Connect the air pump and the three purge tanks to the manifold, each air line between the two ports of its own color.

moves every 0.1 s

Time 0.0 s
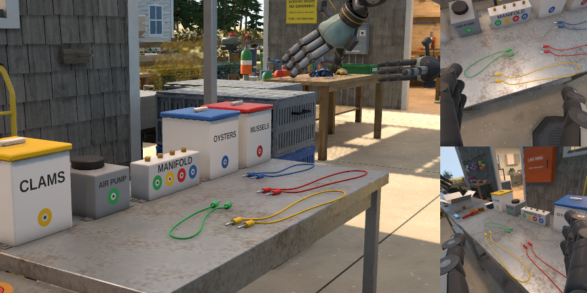C510 R630529742403507475475505597126t500425645i523574647m500574647r477574647e742582745 L555520638453573550578507562126t500576645i523426647m500426647r477426647e615488535

R501499500 L501499500
Li500498499r500498499
Li500490495r500490495
L502499499i500486493r500486493
Li500480489r500480489
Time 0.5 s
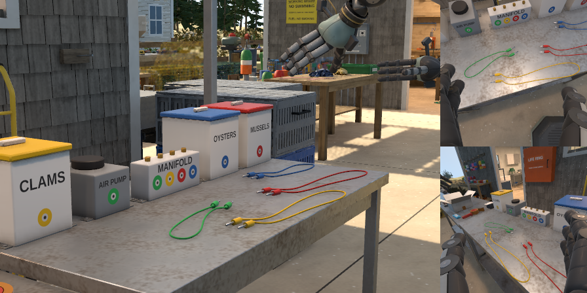C510 R630529742403507475475505597126t500425645i523574647m500574647r477574647e742582745 L555520638453573550578507562126t500576645i523416642m500426647r477416642e615488535

Li500484491r500484491
Li500487491r500487491
Li500491492r500491492
hold
Li500496496r500496496
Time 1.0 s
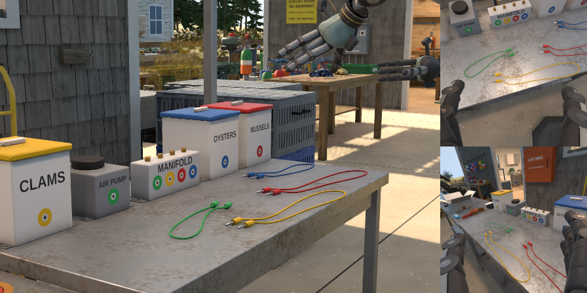C510 R630529742403507475475505597126t500425645i523574647m500574647r477574647e742582746 L555520638453573550578507562126t500576645i523399630m500426647r477399630e615488535

L501499500t500496500m500504500
L501500500t500493500m500508500
L501500500t500490500m500510500
Lt500489500m500511500
Lt500490500m500510500
Lt500492500m500511500
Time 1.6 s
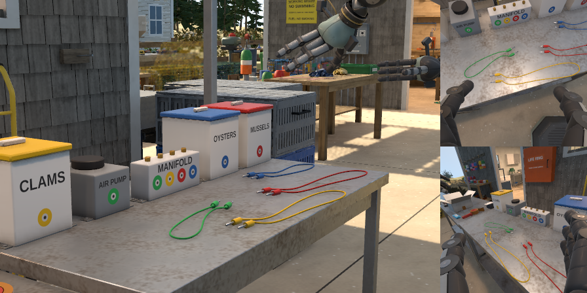C510 R630529742403507475475505597126t500425645i523574647m500574647r477574647e742582745 L554520638453573550578507562106t500563646i523398629m500440647r477398629e615488535

Lt500494500m500511500
Lt500494500m500511500
Lt500494499m500511498
L502499499t500493499m500511493
Lt500492499m500512489
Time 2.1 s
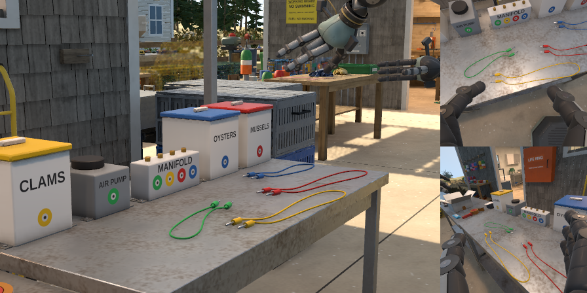C510 R630529742403507475475505597126t500425645i523574647m500574647r477574647e742582745 L555520638453573550578507562080t500554645i523398629m500457645r477398629e615488535

Lt500491500m500511487
L502499500t500491497m500510490
Lt500491494m500510494
Lt500491491m500510497
R502497499 L501497499t500491488m500509499
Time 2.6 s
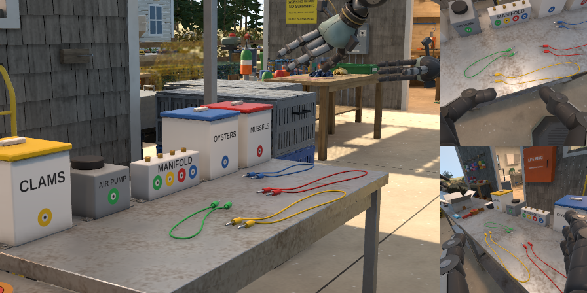C510 R630529742403507475475505597126t500425645i523574647m500574647r477574647e742582745 L555520638453573550578507562051t500542641i523398629m500473631r477398629e615488535

R502491499e500492499 L501490499t500490488e499492500
R502483500e500484499 L502482500t500490492m500505500e499483500
R501477500e500478501 L502476500t500492496m500504500e499477501
R501474499e498476504 L502473499t500493499e500476501
R501475499e499477502 L501475499t500494500e499477501
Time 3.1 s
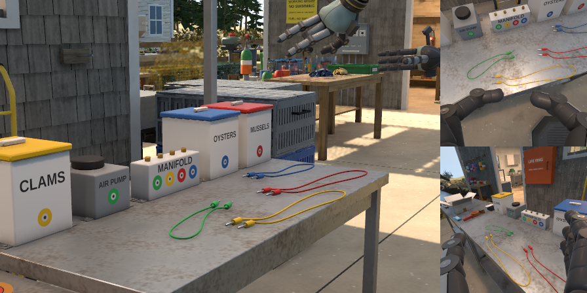C510 R630520742403507475475505597126t500425645i523574647m500574647r477574647e742573746 L555510638453573550578507562030t500528628i523398629m500481631r477398629e615479535

R502477500e500478501 L501477500t500493501e499478501
R502480500e500480499 L501480500t500495500e499480500
R501482500e501481497 L502482500t500496500e499480500
R501488499e502486495 L502488500t500500499m500502499e499485499
Lm500499500
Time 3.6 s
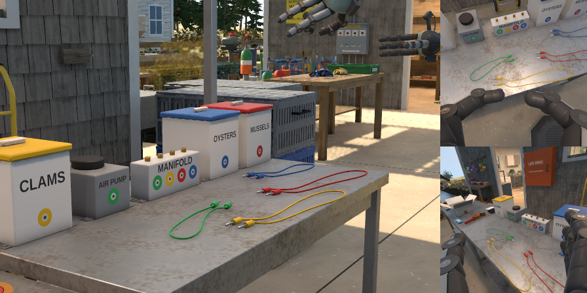C510 R630510742403507475475505597126t500425645i523574647m500574647r477574647e742563746 L555501638453573550578507562023t500522629i523398629m500482631r477398629e615468535

Lt500501500m500501500
Lt500496499i500500501m500505498r500500501
Lt500499500i500499500m500499500r500499500
Lt500498500m500499500
Lm500497501 B501502500
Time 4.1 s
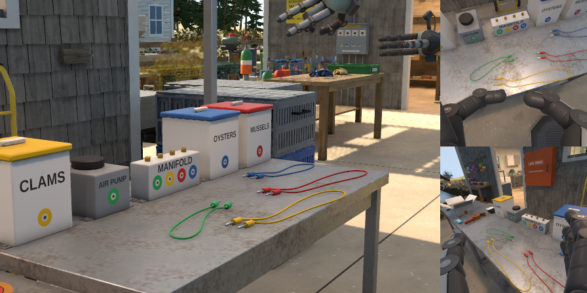C510 R630510742403507475475505597126t500425645i523574647m500574647r477574647e742563745 L555501638453573550578507562021t500521628i523397629m500483630r477397629e615468535

B504508502
B508519505
Lt500499500 B513531509
B517541511
B521549513
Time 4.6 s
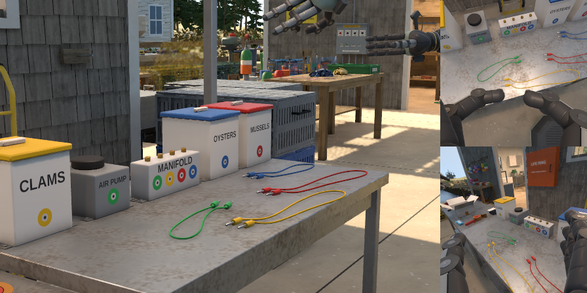C510 R616510736404506473473505596126t500425645i523574647m500574647r477574647e727563742 L543500631452573549576508564022t500521629i523397629m500482630r477397629e605468529

B524555515
B525558516
B525558516
B524557515
B522553514
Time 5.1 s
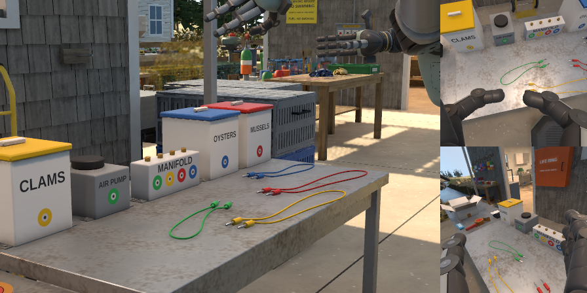C510 R577510720406507467468505594126t500425645i523574647m500574647r477574647e689563733 L510501610449573546573507568021t500520629i523397629m500482630r477397629e580468513

B520549513
B518541511
B514531509
B509520506
B504510503
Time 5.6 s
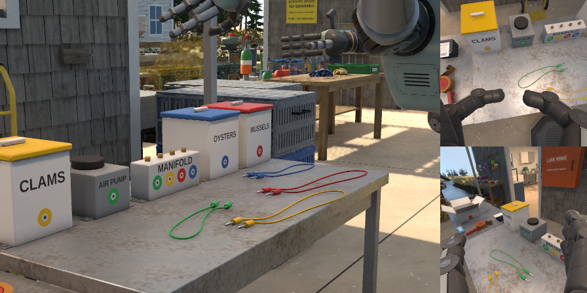C510 R552510708407507464464505593126t500425645i523574647m500574647r477574647e665563725 L490501595448573544570507571021t500520629i523397629m500481630r477397629e564468501

hold
hold
hold
hold
hold
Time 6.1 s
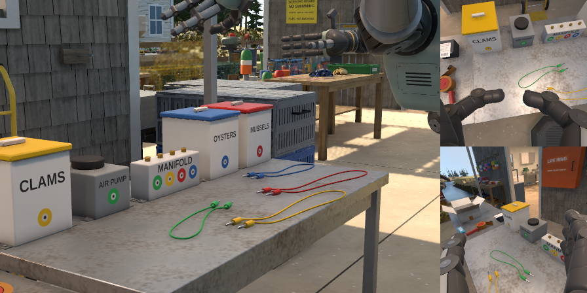C510 R554510708407507464464505593126t500425645i523574647m500574647r477574647e664563725 L492500596447573544570507571021t500520629i523397629m500481630r477397629e563468501

hold
hold
hold
hold
hold
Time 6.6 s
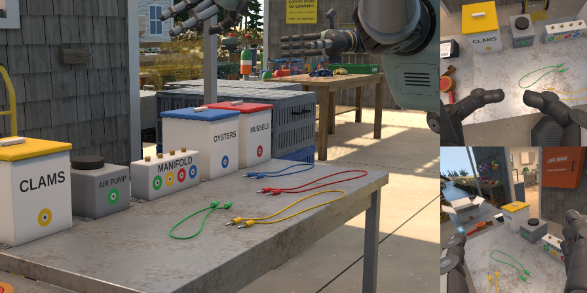C510 R553510708407507464464505593126t500425645i523574647m500574647r477574647e664563725 L491500595447573544570507571021t500520629i523397629m500481630r477397629e563468500

hold
L500500500501499499500
L500500501502498498500
L500500503503497497500
L500500504504495496500
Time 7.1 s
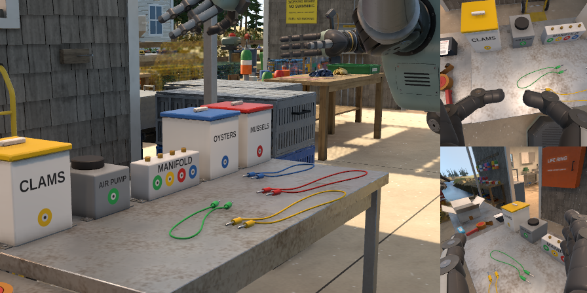C510 R553510708407507464464505593126t500425645i523574647m500574647r477574647e664563725 L490501596448573545568503573021t500520629i523397629m500481630r477397629e562468501

L499501505506494495500
L498501505507493494500
L498502506508492493500
L497503508509491492500
L497503509510489490500
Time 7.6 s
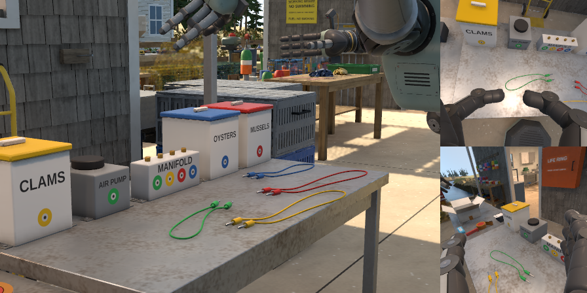C510 R553510708407507464464505593126t500425645i523574647m500574647r477574647e664563725 L489502599451573548556485581021t500520629i523397629m500481630r477397629e558469502

L497504509510488489500
L496504510511487488500
L496505512512486487500e481509505
L495506512512485486500
L495507513513484484500
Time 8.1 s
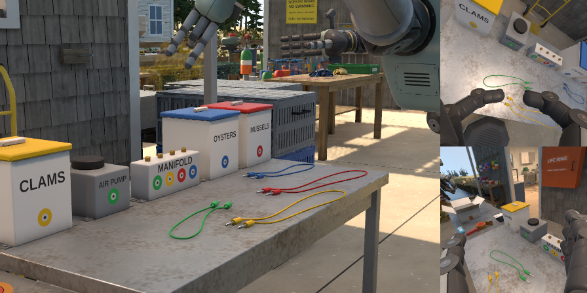C510 R553510708407507464464505593126t500425645i523574647m500574647r477574647e664563725 L486505605456574552527456586021t500520629i523397629m500481630r477397629e549473504

L495508514513482482500
L495509515513481481500
L495509515514481481500
L496511516514479480500
L496511516513479479500
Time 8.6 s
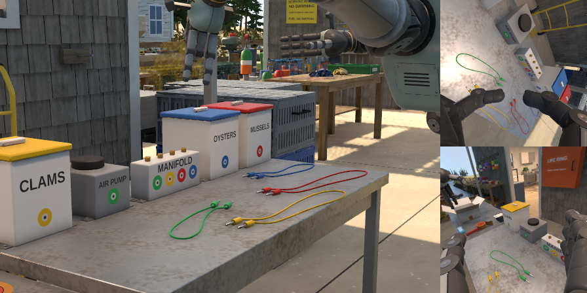C510 R553510708407507464464505593126t500425645i523574647m500574647r477574647e664563725 L482511614463574556478434572021t500520629i523397629m500481630r477397629e539477508

L496513517513478477500
L496514517513477476500
L497516518513476474500
L497517518513476474500
L498517519512476473500
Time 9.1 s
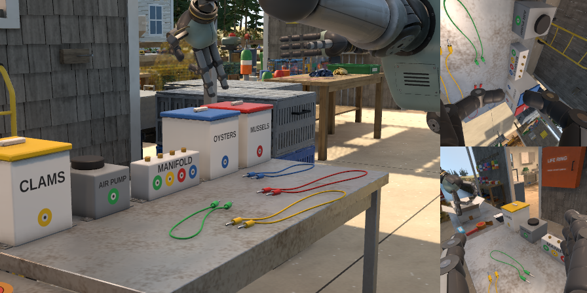C510 R553510708407507464464505593126t500425645i523574647m500574647r477574647e664563725 L479520624473574561424444534021t500520629i523397629m500481630r477397629e529485514

L499518519511475472500
L500520519510475472500
L500520520509474471500
L501521519508474471500
L502522519508474470500
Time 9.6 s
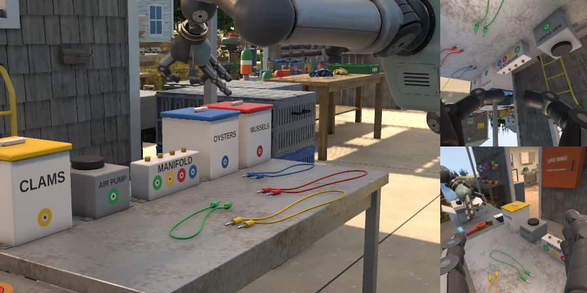C510 R553510708407507464464505593126t500425645i523574647m500574647r477574647e664563725 L478532634483574565402491484021t500520629i523397629m500481630r477397629e520495522

L503522519507474470500
L504523519506475470500
L505524519505474470500
L506524519504474470500
L507523518503476471500
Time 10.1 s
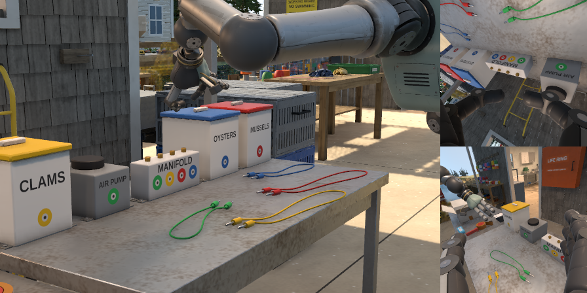C510 R553510708407507464464505593126t500425645i523574647m500574647r477574647e664563725 L480545645493573567432546443021t500520629i523397629m500481630r477397629e514506530

L508523517502476472500
L509523517501476471500
L509522516501477472500
L511523515500478473500
L511522515499479474500
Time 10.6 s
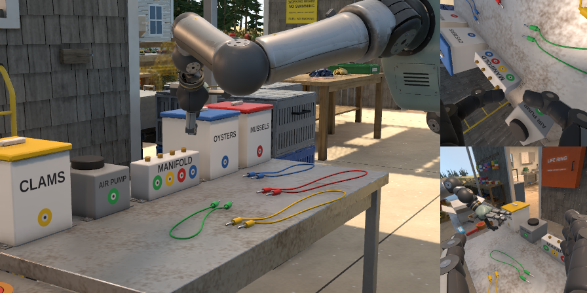C510 R553510708407507464464505593126t500425645i523574647m500574647r477574647e664563725 L484558655503573568494568427021t500520629i523397629m500481630r477397629e511517538

L511520514499480476500
L512520514498480476500
L512519513498481477500
L512519512498483479500
L512517511498484480500
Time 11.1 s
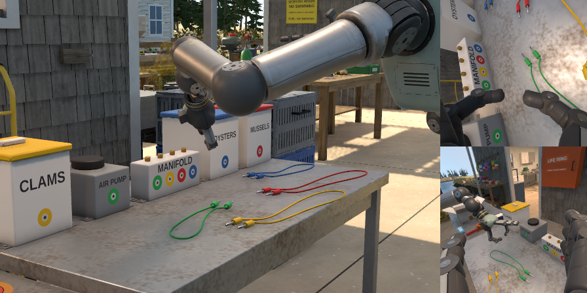C510 R553510708407507464464505593126t500425645i523574647m500574647r477574647e664563725 L490570662510572569549557433021t500520629i523397629m500481630r477397629e511527545

L512516510497485481500
L511515509497486483500
L511513509497487484500
L510511508497488486500
L509510506497490487500
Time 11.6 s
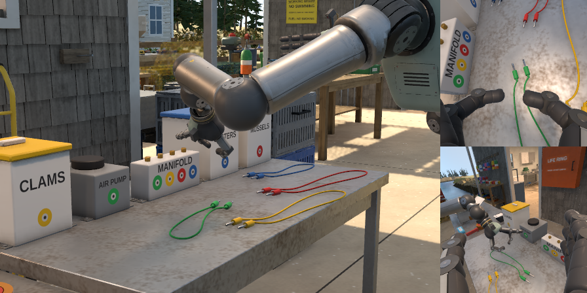C510 R553510708407507464464505593126t500425645i523574647m500574647r477574647e664563725 L496578668516571568579532448021t500520629i523397629m500481630r477397629e512534550

L509509505498491489500
L507507505498492491500
L506506504498494493500
L505505503499495494500
L504503502499497495500
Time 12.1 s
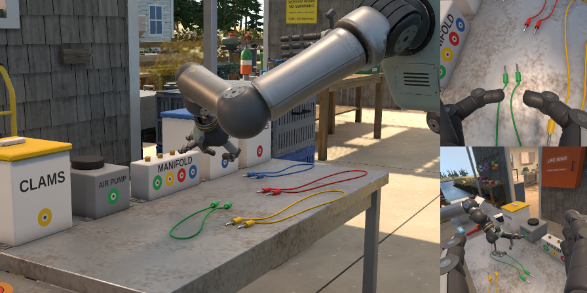C510 R553510708407507464464505593126t500425645i523574647m500574647r477574647e664563725 L499583670518571568590516459021t500520629i523397629m500481630r477397629e513538553

L503501501499498497500
hold
hold
L502503501
L503507502
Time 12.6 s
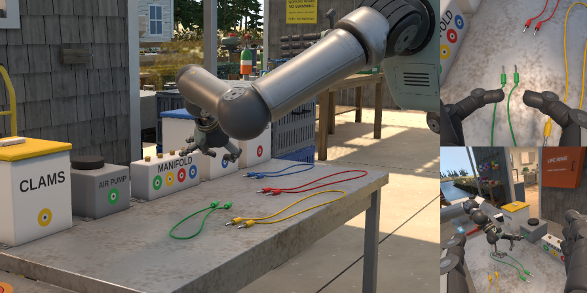C510 R553510708407507464464505593126t500425645i523574647m500574647r477574647e664563725 L500584671519571568591513460021t500520629i523397629m500481630r477397629e513539553

L504514504
L504520507
L504524508501500501500
L505525509
L505525508
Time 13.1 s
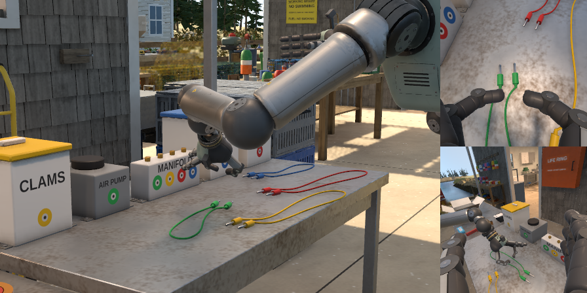C510 R553510708407507464464505593126t500425645i523574647m500574647r477574647e664563725 L501595675519570568591514460021t500520629i523397629m500481630r477397629e515544556

L504521507e503508509
L503516505e501505507
L503510503
L502504502
hold
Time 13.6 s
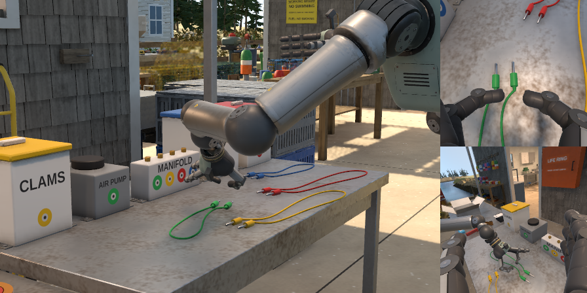C510 R553510708407507464464505593126t500425645i523574647m500574647r477574647e664563725 L503603678519570568591514460021t500520629i523397629m500481630r477397629e517547559

L501499499
hold
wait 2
L501504502500499500500
L501510505500497501500
L502518510500495501500
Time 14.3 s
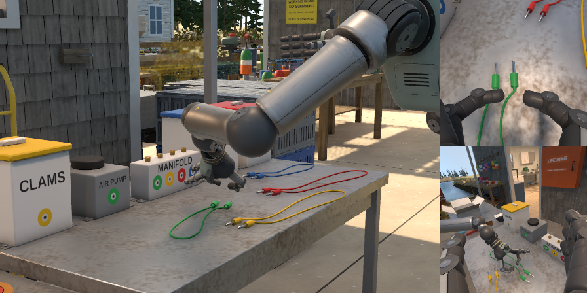C510 R553510708407507464464505593126t500425645i523574647m500574647r477574647e664563725 L503605679517571569591515462021t500520629i523397629m500481630r477397629e517548560

L503523513500494501500
L503523513501494502500
L503520511501495502500
L503513508500497501500
L501507505
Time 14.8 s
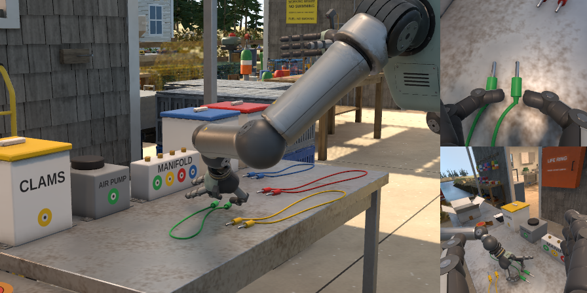C510 R553510708407507464464505593126t500425645i523574647m500574647r477574647e664563725 L503617685510571570594517470021t500520629i523397629m500481630r477397629e522555564

L501502502
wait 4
L500499499
hold
hold
hold
L500500500
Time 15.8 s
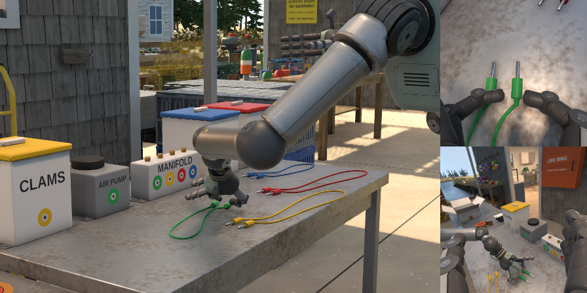C510 R553510708407507464464505593126t500425645i523574647m500574647r477574647e664563725 L503618685509571570594517470021t500520629i523397629m500481630r477397629e522555565

L500502500
L501504499
L501504499
L501504500
L501504500
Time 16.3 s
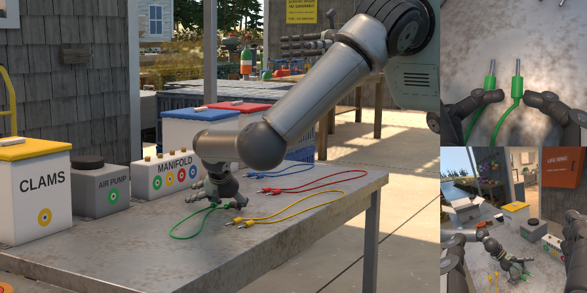C510 R553510708407507464464505593126t500425645i523574647m500574647r477574647e664563725 L503620685509571570594517470021t500520629i523397629m500481630r477397629e522556565

L501505499
L501505499
L501504499
L501499499
hold
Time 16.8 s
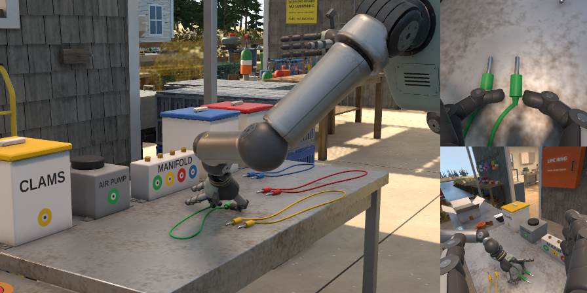C510 R553510708407507464464505593126t500425645i523574647m500574647r477574647e664563725 L503621685509571570594517470021t500520628i523397629m500482630r477397629e523556565

L500499500
hold
hold
hold
L501500499
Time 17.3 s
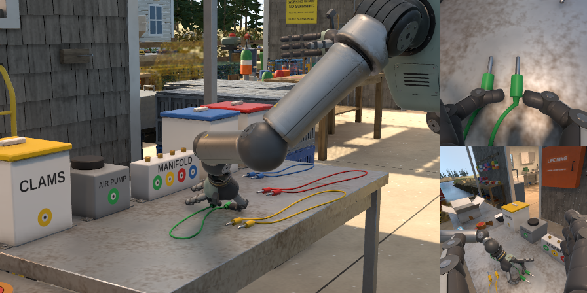C510 R553510708407507464464505593126t500425645i523574647m500574647r477574647e664563725 L503621685509571570594517470021t500520629i523397629m500481630r477397629e523556565

hold
hold
L502501500t500499500m500501500
Lt500496500m500505500
L502502500
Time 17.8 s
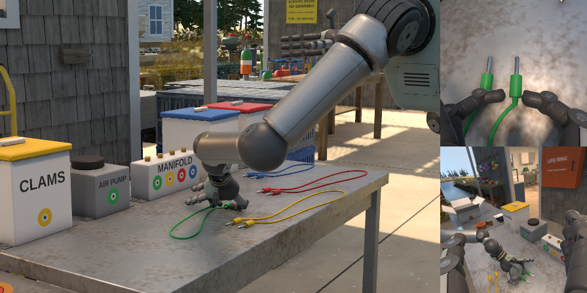C510 R553510708407507464464505593126t500425645i523574647m500574647r477574647e664563725 L504621685509571570594517470017t500518628i523397629m500484630r477397629e523557565

Lt500496501
L501502500t500497501m500505500
Lt500497500m500505500
L501503500t500499499i500501501m500504498r500501501
Lt500494496i500503503m500512492r500503503
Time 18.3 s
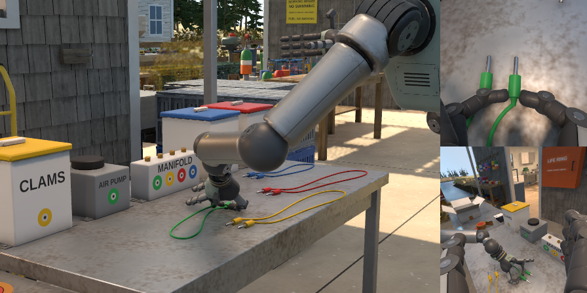C510 R553510708407507464464505593126t500425645i523574647m500574647r477574647e664563725 L504622685509571570594517470011t500516628i523397629m500487631r477397629e523557566

L501500500t500489493i500506505m500520486r500506505
L501496500t500487492i500508506m500521485r500508506
L501486500t500486492i500507505m500523485r500507505
L500475500501499501500t500489494i500506505m500519489r500506505
L499468500501497500500t500492496i500507504m500513493r500507504
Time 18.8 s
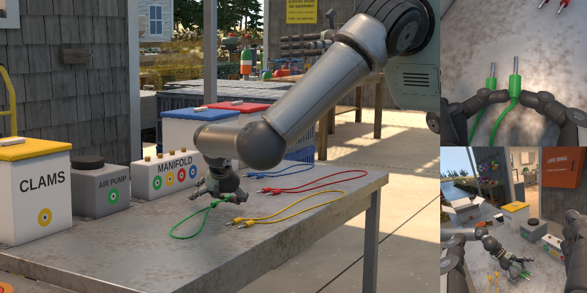C510 R553510708407507464464505593126t500425645i523574647m500574647r477574647e664563725 L503615686508571570594517472010t500515628i523406636m500488631r477406636e522556564

L497466500500494500500t500494497i500507504m500511494r500507504
L493468503500488500500i500505503r500505503
L488473506500481499500
L485475508500476499500
L484476508500474499500t500493496m500512492
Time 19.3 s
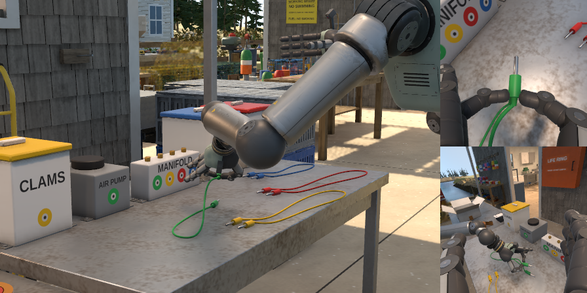C510 R553510708407507464464505593126t500425645i523574647m500574647r477574647e664563725 L497599688487571569599516503010t500515628i523416643m500488631r477416643e522555564

L484476508501474499500
L484478509501474500500t500491495m500515491e501505519
L484482509500474500500t500490494m500517489
L483485509500473500500t500491495m500515491e509512530
L482492510500473500500t500490494m500517489e517518532
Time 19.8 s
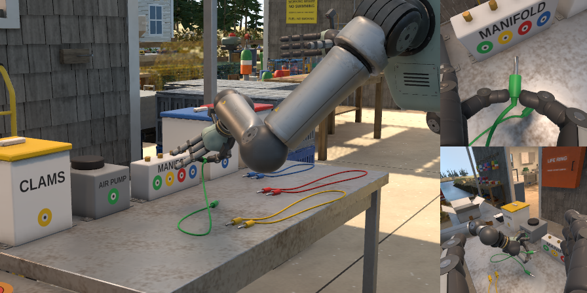C510 R553510708407507464464505593126t500425645i523574647m500574647r477574647e664563725 L487590693456571555586515550010t500515628i523417643m500488631r477417643e524559574

L483497510500474499500t500488493m500519487e517516532
L483500509500474499500t500487492m500521485e509507529
L483500509500475500500t500485491m500523483e498496528
L482500509500480500500e492490526
L482501509500485500500m500524483e492490524
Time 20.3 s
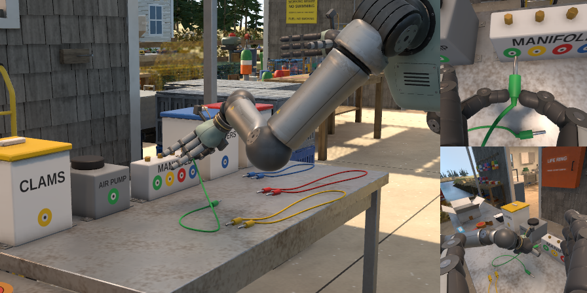C510 R553510708407507464464505593126t500425645i523574647m500574647r477574647e664563725 L476590698438572532557513581010t500515628i523417643m500488631r477417643e527562590

L485501508500491500500t500488493m500520487e495492518
L491500505t500491496i500496498m500515492r500496498e497495511
L496499502t500493497m500512493e498497504
L499499500i500496497r500496497e499499502
Lt500493496i500497498r500497498e500500501
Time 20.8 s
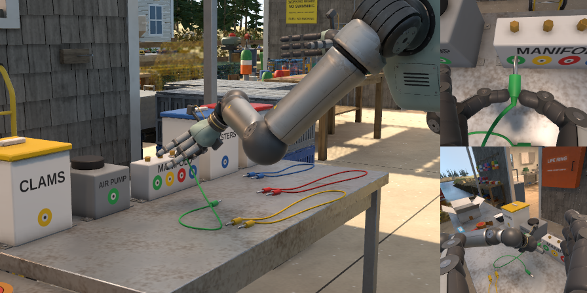C510 R553510708407507464464505593126t500425645i523574647m500574647r477574647e664563725 L473591700436572529553514584010t500515629i523414642m500488631r477414642e526559595

hold
Li500502501r500502501
L500500499t500492495i500502501m500514491r500502501
L499505499t500490494m500517489
L498511499t500489494i500502501m500518488r500502501
L496519500i500503501r500503501
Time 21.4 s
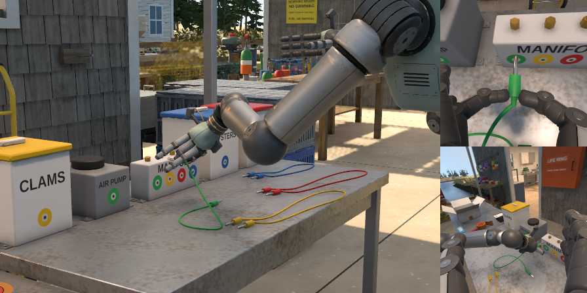C510 R553510708407507464464505593126t500425645i523574647m500574647r477574647e664563725 L472593700436572528553514584010t500515629i523414642m500488631r477414642e526559595

L495525501500500499500
L494528501i500503501r500503501
L494528501499500499500i500504502r500504502
L492523502
L492518504i500504502r500504502
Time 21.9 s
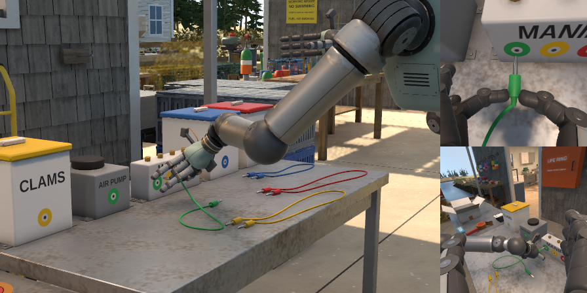C510 R553510708407507464464505593126t500425645i523574647m500574647r477574647e664563725 L468608701438573527553514584010t500515629i523420644m500488631r477420644e526559597

L490510505
L489502506
L489499506
L491498506
L492498504
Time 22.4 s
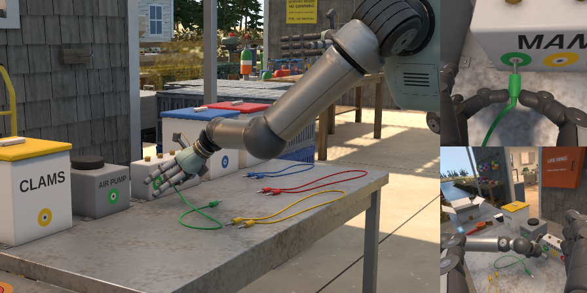C510 R553510708407507464464505593126t500425645i523574647m500574647r477574647e664563725 L462611705438573528553514584010t500515629i523422645m500488631r477422645e526557603

L494499503e497494508
L493498503t500487492m500522485
L492498503t500485490m500524482
L494499503t500482488m500527479
L496499502t500480486m500529476
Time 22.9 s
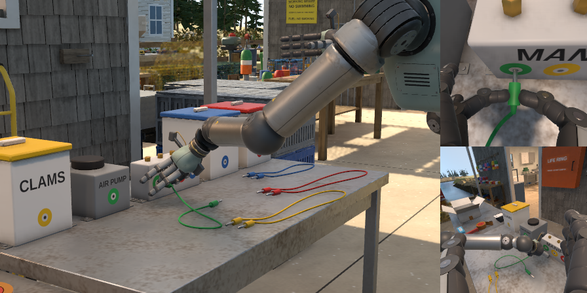C510 R553510708407507464464505593126t500425645i523574647m500574647r477574647e664563725 L460611706438573528553514584010t500515629i523422645m500488631r477422645e525556605

Lt500479484m500532473
Lt500478483m500533472
hold
hold
L499501499t500480485i500502500m500529476r500502500
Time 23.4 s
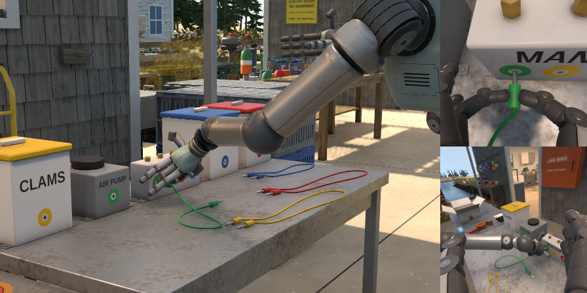C510 R553510708407507464464505593126t500425645i523574647m500574647r477574647e664563725 L460610707438573528553514584009t500515630i523422645m500488631r477422645e525555606

L500502498t500483488i500503501m500525482r500503501
L500503498t500487491i500505502m500521487r500505502
L500503498t500490493i500504502m500515491r500504502
L503503497t500494496i500502501m500510495r500502501
L505504496t500495496i500499500m500508496r500499500
